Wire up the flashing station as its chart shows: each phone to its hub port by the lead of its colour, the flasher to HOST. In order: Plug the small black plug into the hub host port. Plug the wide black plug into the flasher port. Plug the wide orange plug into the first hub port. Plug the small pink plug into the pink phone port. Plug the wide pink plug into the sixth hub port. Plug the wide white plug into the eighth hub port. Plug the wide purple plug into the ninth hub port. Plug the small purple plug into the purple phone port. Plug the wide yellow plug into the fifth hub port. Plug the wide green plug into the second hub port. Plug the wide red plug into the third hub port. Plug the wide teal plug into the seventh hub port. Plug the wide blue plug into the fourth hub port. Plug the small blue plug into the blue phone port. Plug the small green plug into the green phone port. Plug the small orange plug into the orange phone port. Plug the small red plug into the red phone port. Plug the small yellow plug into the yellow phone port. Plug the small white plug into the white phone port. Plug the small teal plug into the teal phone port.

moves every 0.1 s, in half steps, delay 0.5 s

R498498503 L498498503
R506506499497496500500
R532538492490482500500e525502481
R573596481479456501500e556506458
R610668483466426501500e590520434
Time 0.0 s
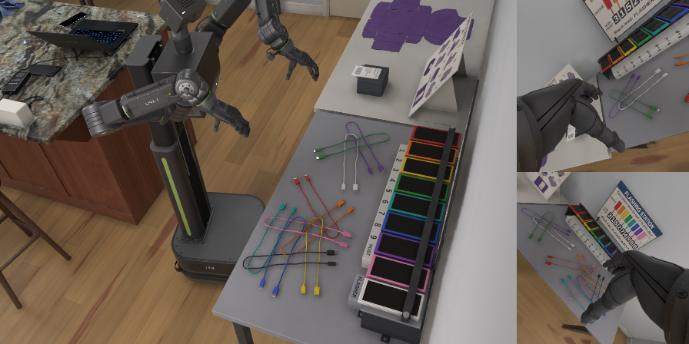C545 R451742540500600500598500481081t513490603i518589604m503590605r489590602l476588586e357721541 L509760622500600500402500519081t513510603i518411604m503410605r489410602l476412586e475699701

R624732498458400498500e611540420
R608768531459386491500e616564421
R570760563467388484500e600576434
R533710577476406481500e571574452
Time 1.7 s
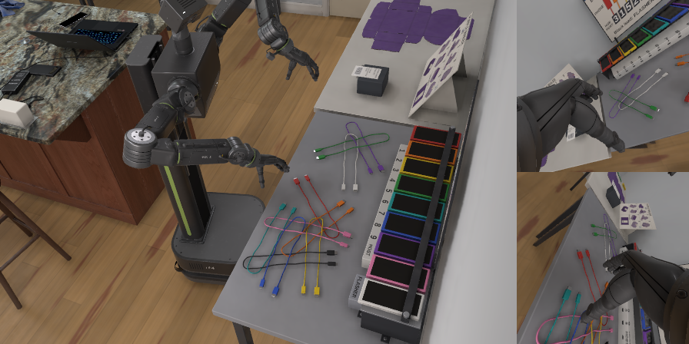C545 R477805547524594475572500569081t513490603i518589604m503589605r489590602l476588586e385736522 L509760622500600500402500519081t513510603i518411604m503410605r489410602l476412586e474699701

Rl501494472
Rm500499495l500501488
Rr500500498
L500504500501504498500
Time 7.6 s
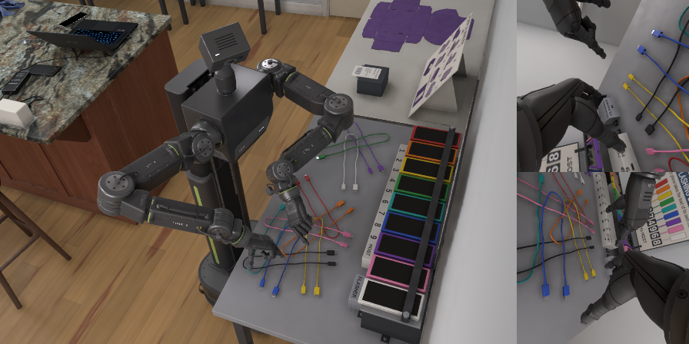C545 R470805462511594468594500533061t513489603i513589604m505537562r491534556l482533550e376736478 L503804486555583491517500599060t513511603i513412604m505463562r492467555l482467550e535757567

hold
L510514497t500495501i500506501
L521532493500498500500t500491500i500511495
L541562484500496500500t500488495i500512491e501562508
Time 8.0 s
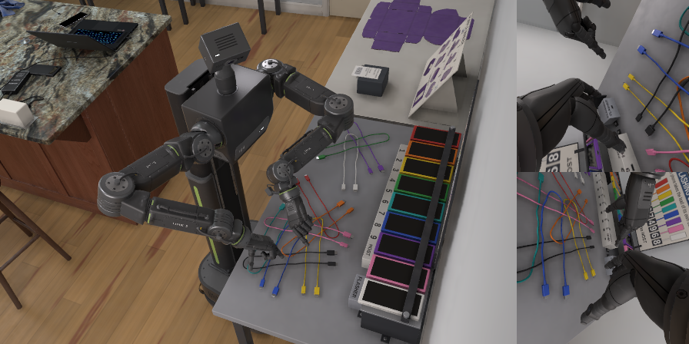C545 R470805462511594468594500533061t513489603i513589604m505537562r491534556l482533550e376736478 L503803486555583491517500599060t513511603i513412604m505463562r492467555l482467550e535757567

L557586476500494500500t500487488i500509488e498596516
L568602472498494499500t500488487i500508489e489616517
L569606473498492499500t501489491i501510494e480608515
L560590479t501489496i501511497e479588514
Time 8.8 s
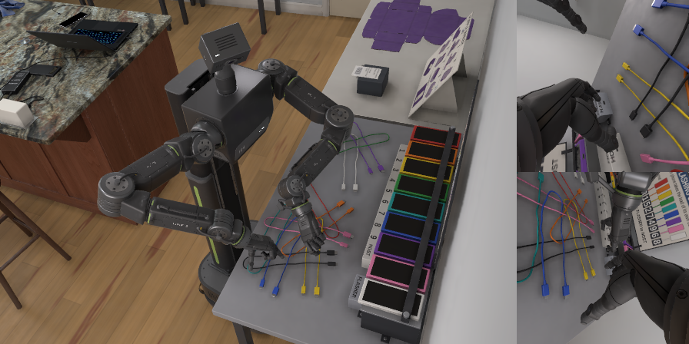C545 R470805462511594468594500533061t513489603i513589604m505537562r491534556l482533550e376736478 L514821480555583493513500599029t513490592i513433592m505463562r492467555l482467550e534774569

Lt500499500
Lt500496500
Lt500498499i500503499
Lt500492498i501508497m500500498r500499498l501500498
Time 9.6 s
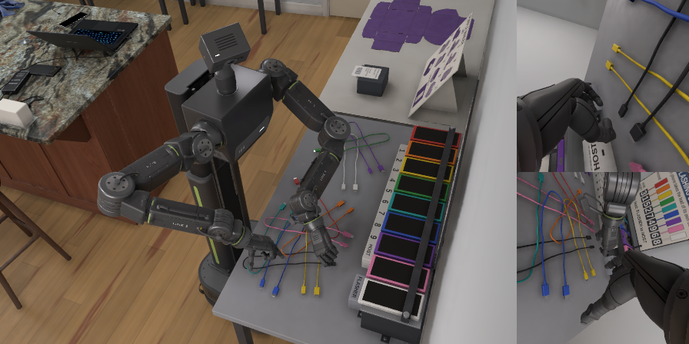C545 R470805462511594468594500533061t513489603i513589604m505537562r491534556l482533550e376736478 L520830478556583494511500599014t514480590i514444592m505463562r492467555l482467550e532783571

hold
hold
hold
L499524504500496500500
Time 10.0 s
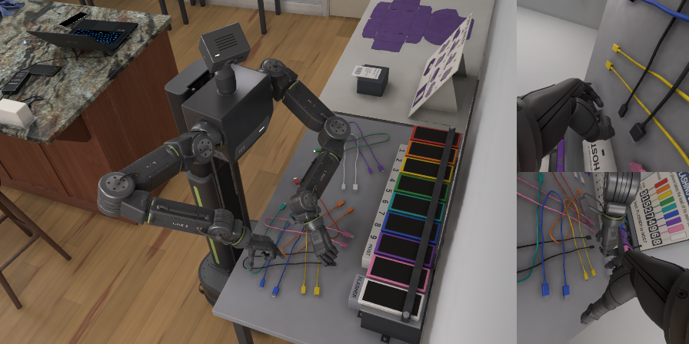C545 R470805462511594468594500533061t513489603i513589604m505537562r491534556l482533550e376736478 L520830478556583494511500599011t514478591i514444592m505463563r492466556l482467550e532783571

L500548503500494500500
L500558503
L500550503
L499532504e486524502
hold
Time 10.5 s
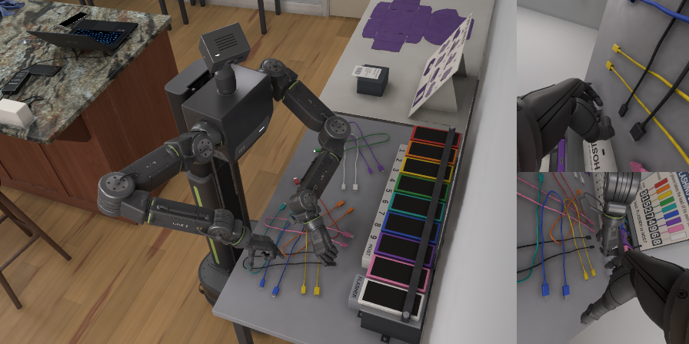C545 R470805462511594468594500533061t513489603i513589604m505537562r491534556l482533550e376736478 L520830478556583494511500599012t514478591i514443592m505463563r492466556l482467550e531783571

hold
Lt502501500
Lt503501500
hold
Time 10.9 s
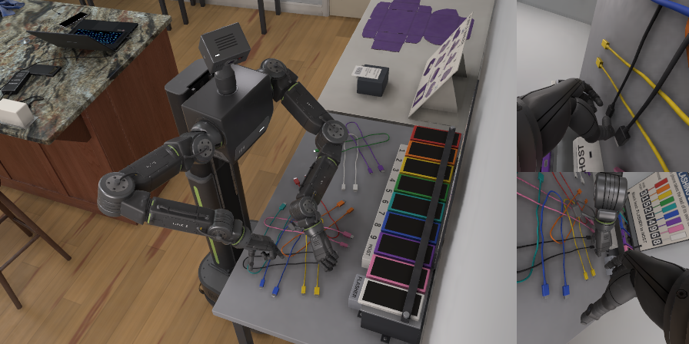C545 R470805462511594468594500533061t513489603i513589604m505537562r491534556l482533550e376736478 L520839478556583495508500600012t514478591i514443592m505463563r492466556l482467550e528788571

Lt503496500i501505500
hold
Li501505500
Li500505500
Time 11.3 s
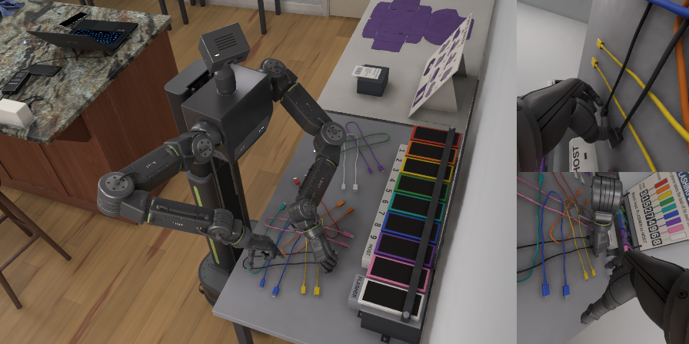C545 R470805462511594468594500533061t513489603i513589604m505537562r491534556l482533550e376736478 L520839478556583495509500600011t512477590i514443592m505463563r492466556l482467550e528789571

Lt502498500i500505500
Lt502498500i500505500
Lt502497500i501505500
Lt503492496i502509495m500500499r500500499l500500499
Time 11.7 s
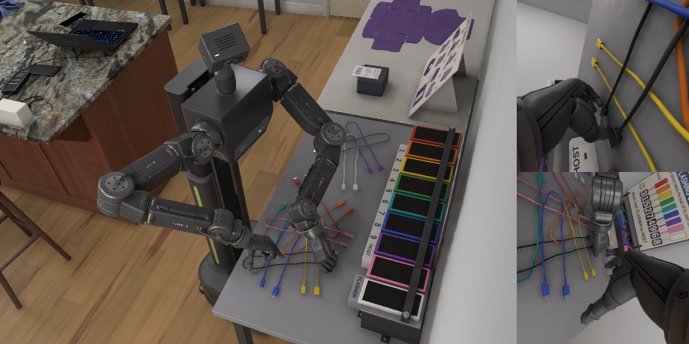C545 R470805462511594468594500533061t513489603i513589604m505537562r491534556l482533550e376736478 L520839478556583496508500600007t512475590i515447592m505463563r492466556l482467550e528789571

L502502504t504483490i504517488m500500497r500500497l500500498
Lt505476483i506522480
Li505522481m500500497l501500498
Lt505475482i506524480m500500497r500500498l501500498
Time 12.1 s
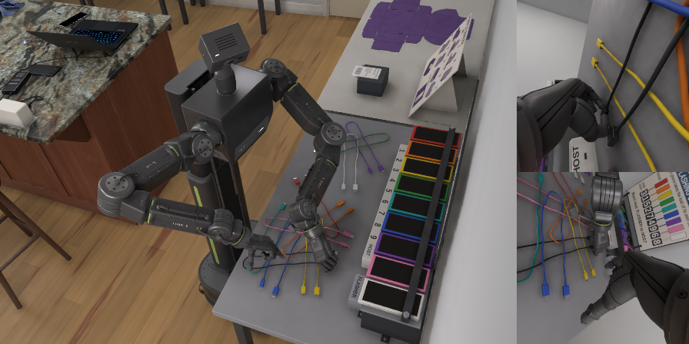C545 R470805462511594468594500533061t513489603i513589604m505537562r491534556l482533550e376736478 L520839478556583495509500600003t513473590i515451592m505463563r492466556l482467550e528789571

Lr500500498
Lm500500497r500500498l500500498
hold
Lm500500497r500500498l500500498
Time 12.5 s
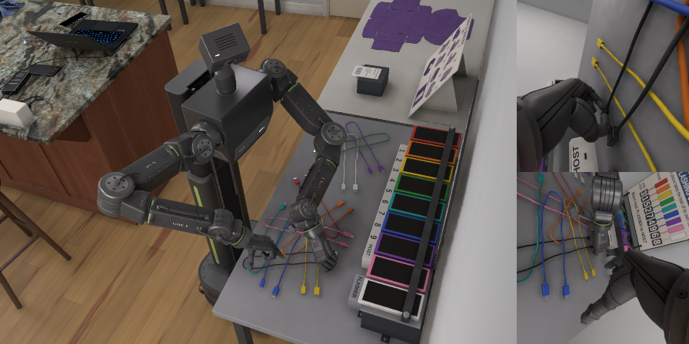C545 R470805462511594468594500533061t513489603i513589604m505537562r491534556l482533550e376736478 L520839478556583495509500600002t513472590i515452592m505463560r492466553l482467549e528789571

hold
hold
L503482505500502500500m500499498r500499498l500499498
L507466508500506497500
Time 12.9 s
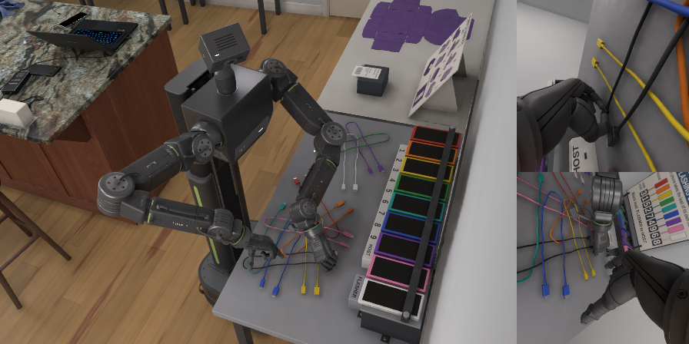C545 R470805462511594468594500533061t513489603i513589604m505537562r491534556l482533550e376736478 L520839478556583495509500600002t513472590i515451592m505463556r492467551l483467546e528789572

L520452520498522493500t505477483i506523480
L530452533499536489500t504481488i505520485m500499499r500499499l500499499
L533464536499540489500t503486491i503517489m500499498r500499498l500499499
L528476532497534490500t503484490i504517488m500500499
L525484527498530493500t503482488i505519486r499499499
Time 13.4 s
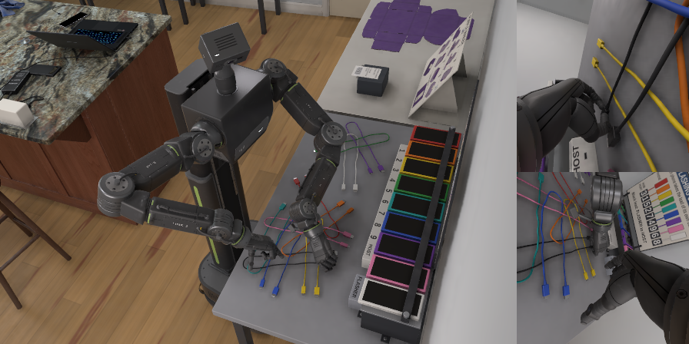C545 R470805462511594468594500533061t513489603i513589604m505537562r491534556l482533550e376736478 L520838479556583495509500600002t513472591i515451592m505463553r492466549l482467544e529788572

L527486524496530492500t503479486i505521484m500500501r499499500
L540484527497536490500t502481488i504519486
L553486526496540489500t502482489i504518487r500499500
L559492516496530492500t502481488i504519486
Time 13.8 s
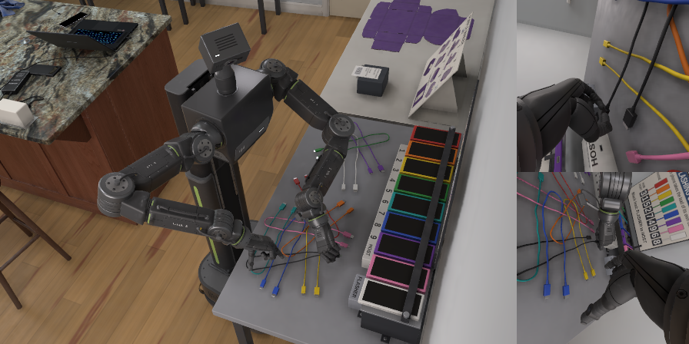C545 R470805462511594468594500533061t513489603i513589604m505537562r491534556l482533550e376736478 L525831483558580484527500596003t514472591i516452592m505462551r492465547l482465543e539784580

L552500502t503479486i505521483
L534502496t503480487i504520484
L518500496500502500500t502484490i503517488m500500499l500499500
Lt502488493i503513491
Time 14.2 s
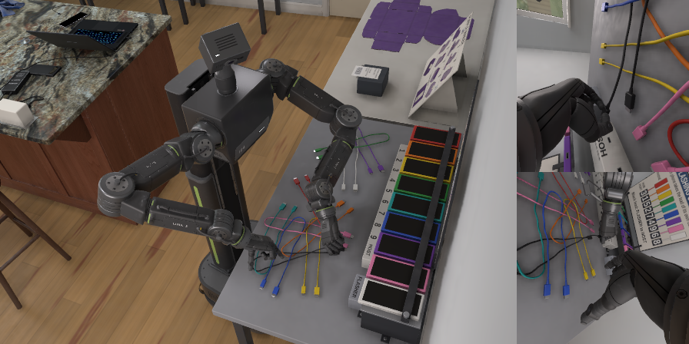C545 R470805462511594468594500533061t513489603i513589604m505537562r491534556l482533550e376736478 L530829486558576471544500590003t514472591i515452592m505462552r491464547l482465542e546780588

hold
Lm500500501
hold
hold
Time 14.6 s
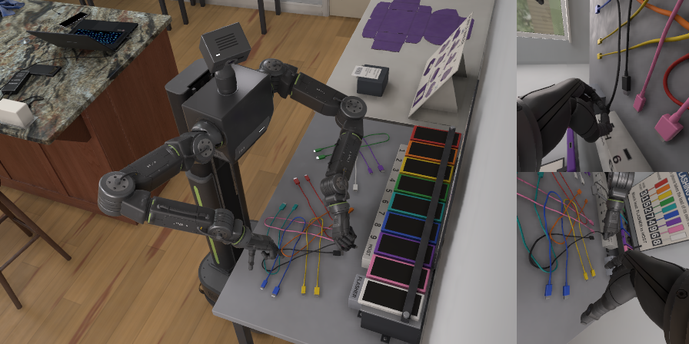C545 R470805462511594468594500533061t513489603i513589604m505537562r491534556l482533550e376736478 L537829486557574464553500585003t514472591i516452592m505462552r491464547l482465542e548778590

L503510500e497502495
L508522499e495504493
L512530497
L512530497500502500500
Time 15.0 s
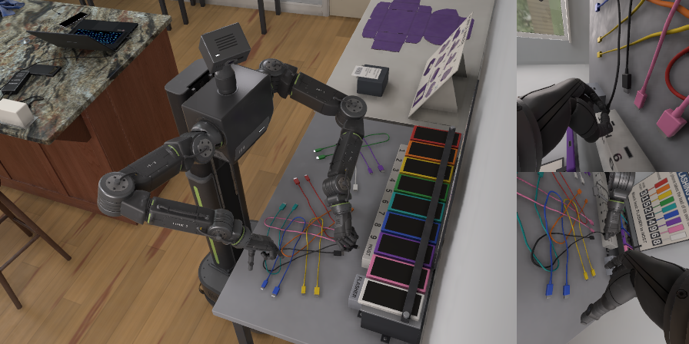C545 R470805462511594468594500533061t513489603i513589604m505537562r491534556l482533550e376736478 L538829486557574464554500584003t514473590i515452592m505462552r491464547l481464542e548777590

L508520499
L504510501
hold
hold
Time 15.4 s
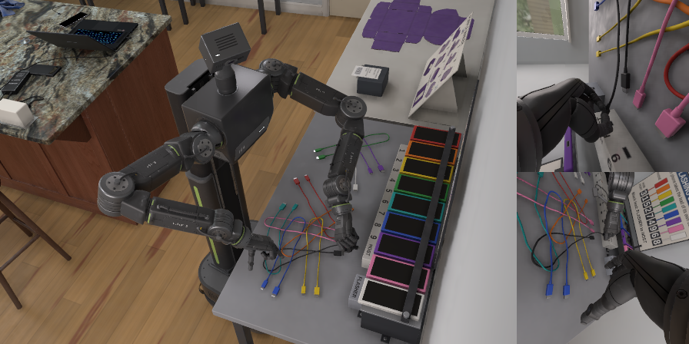C545 R470805462511594468594500533061t513489603i513589604m505537562r491534556l482533550e376736478 L539831486557574464553500584003t514473590i515452592m505462552r491464547l481464542e547778589

hold
L504500498501500498500
L508500493504498495500
L509500495
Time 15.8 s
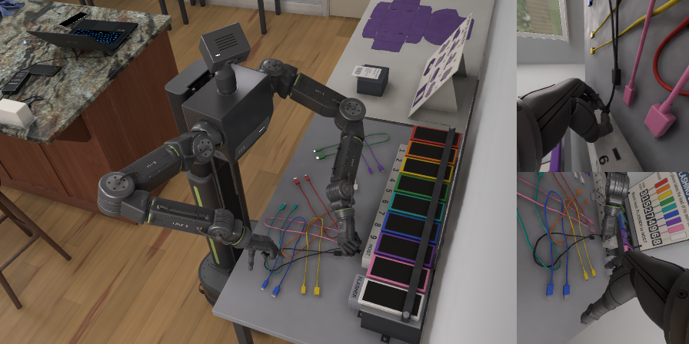C545 R470805462511594468594500533061t513489603i513589604m505537562r491534556l482533550e376736478 L540834485556574464554500584003t514473590i515452592m505462552r491464547l481464542e547779589

L507500498
L504500501501500498500
L506500502
L505500504502498501500t500487494
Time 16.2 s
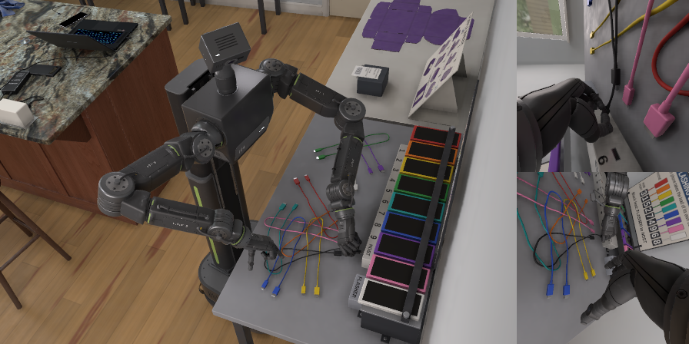C545 R470805462511594468594500533061t513489603i513589604m505537562r491534556l482533550e376736478 L541834485557574464554499584003t514473590i515452592m505462552r491464547l481464542e546779588

L506502505502496504500t500486493i503514491
L506500505507492508500t501483491i504516489
L508500503513490510500t502481489i504518487
L507494498522486507500t504479487i505520485
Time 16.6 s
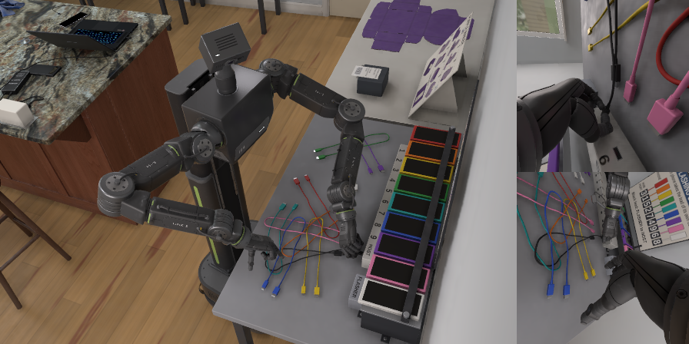C545 R470805462511594468594500533061t513489603i513589604m505537562r491534556l482533550e376736478 L542835484558574466554497584003t514473590i515452592m505462552r491464547l481464542e546778587

L507490495531484506500t504477484i505522482
L507488495526490503500t505475482i506523480
L508490496513500503500
L511496499491506508500
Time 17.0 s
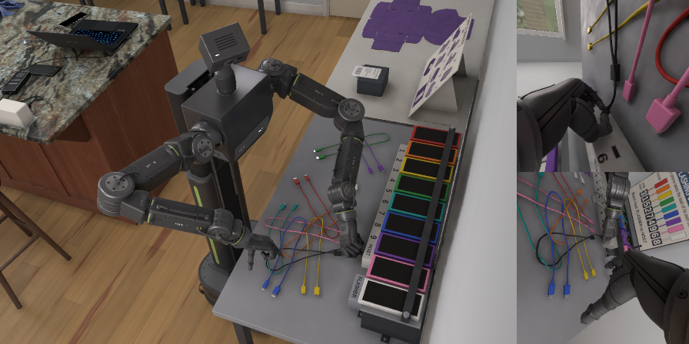C545 R470805462511594468594500533061t513489603i513589604m505537562r491534556l482533550e376736478 L542835484557576469552496586003t513473590i515452592m505462552r491464547l481464542e546777586

L513502500476504514500
L514504498472496516500
L515502497479488511500
L515500494497492500500
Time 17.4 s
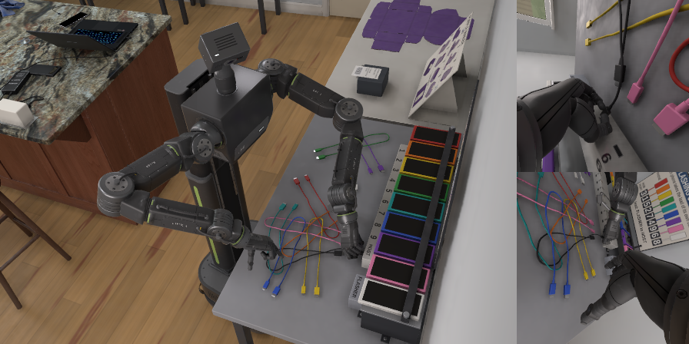C545 R470805462511594468594500533061t513489603i513589604m505537562r491534556l482533550e376736478 L542834484556581484546486587003t514473591i516452592m505462552r491464547l481464542e544772580

L514496496513498493500
L515496497511500493500
L515500497501498498500
L514502498496498502500t499474481e500496500
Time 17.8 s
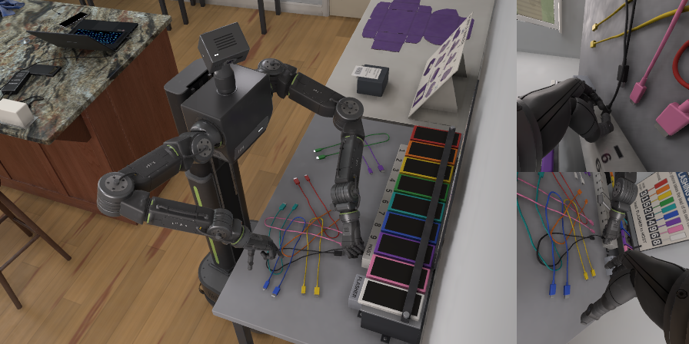C545 R470805462512594468594500533061t513489603i513589604m505537562r491534556l482533550e376736478 L542834483550583475548498588003t516473591i516452592m505462552r491464547l481464542e545776585

hold
hold
hold
hold
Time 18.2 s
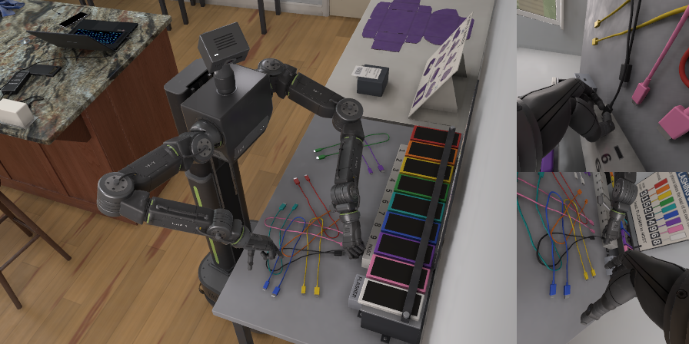C545 R470805462512594468594500533061t513489603i513589604m505537562r491534556l482533550e376736478 L543834483552583479546494589003t518473591i515453591m505462552r491464547l481464542e545775583

hold
hold
hold
Lt498475480
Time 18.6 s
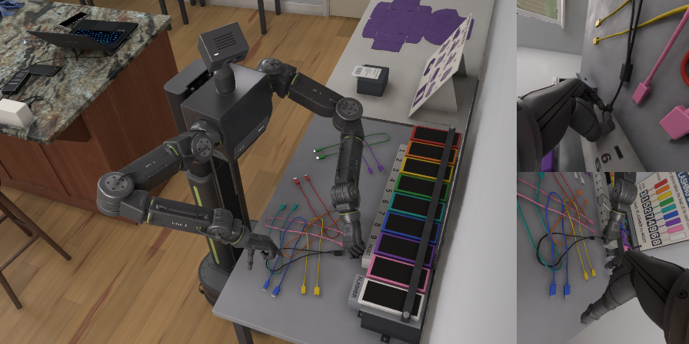C545 R470805462512594468594500533061t513489603i513589604m505537562r491534556l482533550e376736478 L543834483551583477545496589003t518473591i515453591m505462552r491464547l481464542e545774583

L514500498501498498500
L514496498505496497500
L512494497512496494500
L512492497517496491500
